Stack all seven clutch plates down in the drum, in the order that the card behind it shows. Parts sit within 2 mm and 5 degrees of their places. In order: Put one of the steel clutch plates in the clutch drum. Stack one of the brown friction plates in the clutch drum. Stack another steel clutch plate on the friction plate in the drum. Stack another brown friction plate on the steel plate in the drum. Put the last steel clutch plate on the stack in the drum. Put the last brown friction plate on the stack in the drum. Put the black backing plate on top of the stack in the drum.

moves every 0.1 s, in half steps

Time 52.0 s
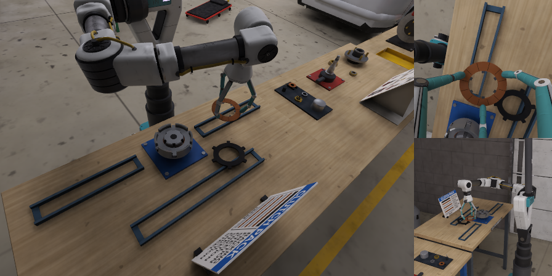C550 R526629395494599510536512407091t500449699i546526700m454526700e446570360

R386492428490522498500
R386494426489522497500
R384496427489520497500
R384496427492518497500
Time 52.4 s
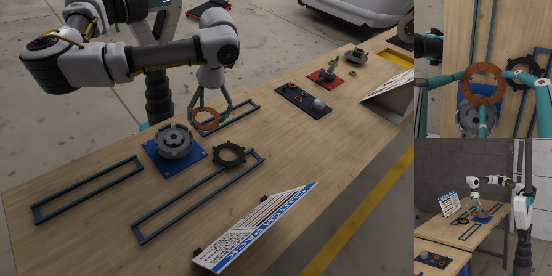C550 R509628383498600506525506403091t500449699i546526700m454526700e423569355

R386500428492518497500
R389506429493516499500
R407516442493512499500
R438528462
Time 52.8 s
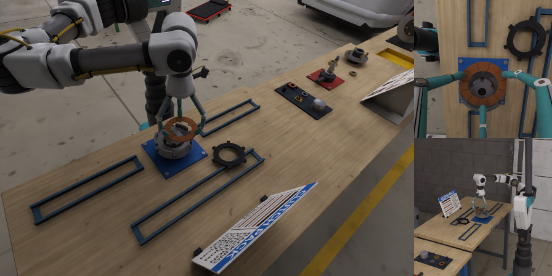C550 R488629369500600501515501401091t500449699i546526700m454526700e401571355

R470528482
R491520496
hold
hold
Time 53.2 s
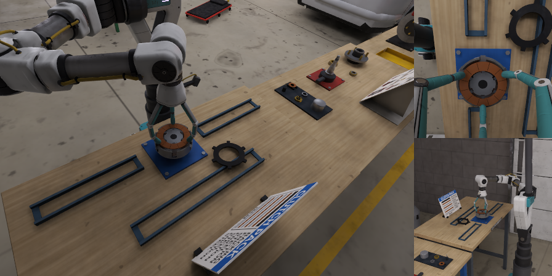C550 R484633366500600500514500401091t500449699i546526700m454526700e397572356

hold
R499500503500502500500
R499502503e487496502
R500506504
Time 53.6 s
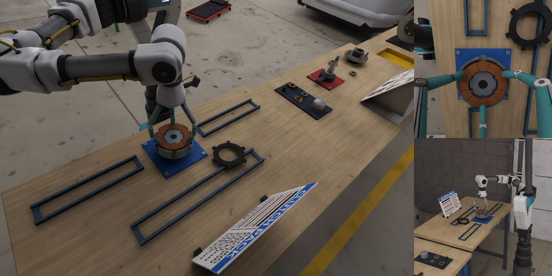C550 R484634366500600500513500401091t500449699i546526700m454526700e397572356

R500508504
R500512504
R501516502
R501514502
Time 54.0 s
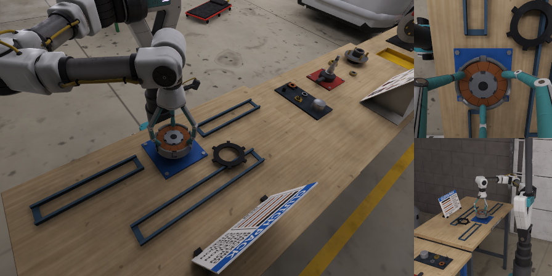C550 R484636366500600500513500401091t500449699i546526700m454526700e396572356

R501510502
hold
R500500504
hold
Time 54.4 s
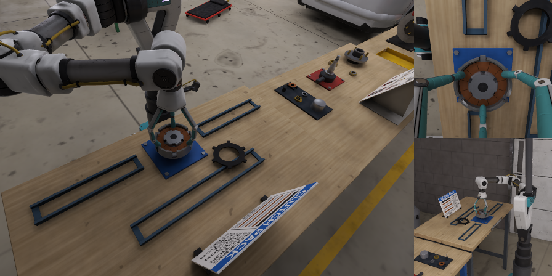C550 R484637366500600500513500401091t500449699i546526700m454526700e396573356

hold
Rt500517498i475486496m526485496
R501496502t500508500i486492499m514492499
Rt500497500i499500500m501500500
Rt500493501i504502500m496502500
Rt500493500i505503500m495503500
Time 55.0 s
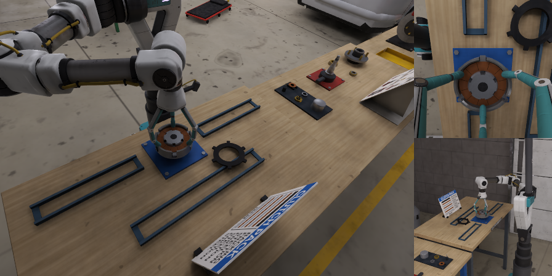C550 R484637366500600500513500401097t500444700i547527700m453527700e396573356

Ri505503500
R500498504t500499500i502501500m499501500
hold
R506480504t500495500i504503500m495503500
R519446502499502498500t500490500i509505500m491505500
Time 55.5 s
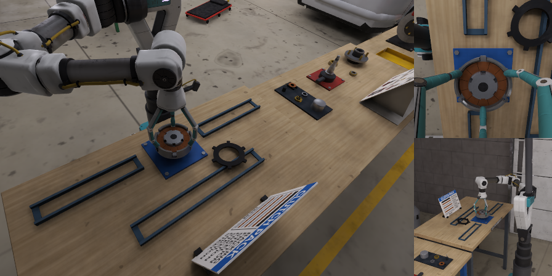C550 R484637366500600500513500401106t500441700i551529700m449530700e396573356

R549430499496504497500t500491500i508505500
R587442498495506496500
R618466498493510495500
R636484498492512493500
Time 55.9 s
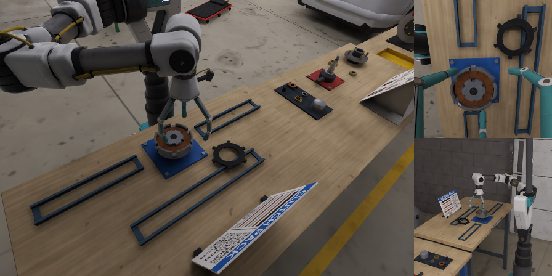C550 R496628365502600498509498400123t500432700i559534700m441534700e408569355

R640496498489514492500
R640506498488514490500
R631528496488514490500
R613558496488514490500
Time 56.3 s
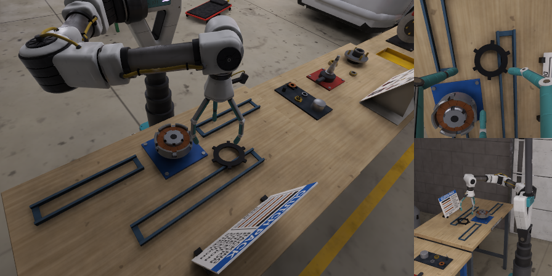C550 R520629364506600492501492400123t500432700i559534700m441534700e429568355

R582578498491512491500e556530509
R547580500494508492500
R520562503
hold
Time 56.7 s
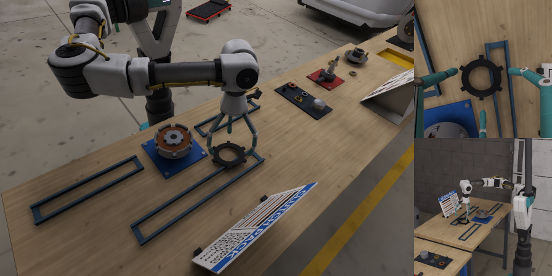C550 R531642363509599488495488401123t500432700i559534700m441534700e437573357

R502512504
R501502502
hold
hold
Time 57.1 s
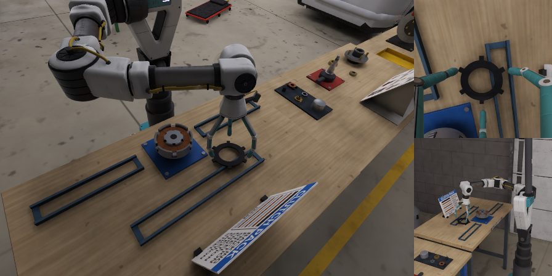C550 R531643363510599488495488401123t500432700i559534700m441534700e436574357

R500508504498500501500
R500518504
R500528504
R501532502
